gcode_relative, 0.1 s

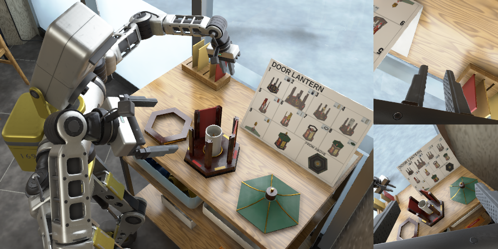R 322 -167 547, 73 49 -48, 43 -87 -24, 110. L 503 421 218, 26 8 -96, -84 51 -18, 24. Base. Camera 410 -696 1133, -4 67 -74, 100 5 -1

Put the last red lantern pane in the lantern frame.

T2 G91 G1 X-3.1 Y25.3 Z0.0 A0.6 B1.8 C-1.5 S24.1
